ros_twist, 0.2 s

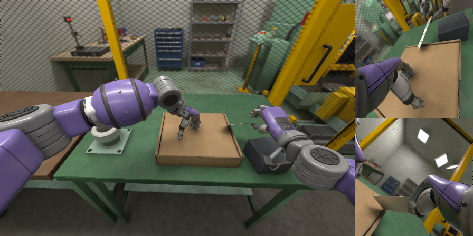R 541 -278 156, 75 -2 -66, 66 4 75, 15, tips 15 31 124, 21 61 125, 4 62 125, -13 62 121. L 552 -45 85, -6 5 -100, -68 73 8, 72, tips 15 -3 125, 21 -90 125, 4 -91 125, -12 -90 122. Base. Head 0 39. Camera 176 0 461, 78 0 -63, 0 -100 0

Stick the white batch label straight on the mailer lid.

right_twist: {linear: {x: 0.033, y: -0.153, z: 0.036}, angular: {x: -0.04, y: 0.02, z: 0.05}}
right_gripper: {position: 0.016}
right_thumb: {thumb_x: 0.000, thumb_y: 0.000, thumb_z: 0.000}
right_index: {index_x: 0.000, index_y: 0.000, index_z: 0.000}
right_middle: {middle_x: 0.000, middle_y: 0.000, middle_z: 0.000}
right_ring: {ring_x: 0.000, ring_y: 0.000, ring_z: 0.000}
left_twist: {linear: {x: -0.104, y: 0.004, z: 0.018}, angular: {x: 0.00, y: 0.00, z: 0.00}}
left_gripper: {position: 0.072}
left_thumb: {thumb_x: 0.000, thumb_y: 0.000, thumb_z: 0.000}
left_index: {index_x: 0.000, index_y: 0.000, index_z: 0.000}
left_middle: {middle_x: 0.000, middle_y: 0.000, middle_z: 0.000}
left_ring: {ring_x: 0.000, ring_y: 0.000, ring_z: 0.000}
cmd_vel: {linear: {x: 0.000, y: 0.000}, angular: {z: 0.00}}
head: {pan: 0.00, tilt: 0.00}
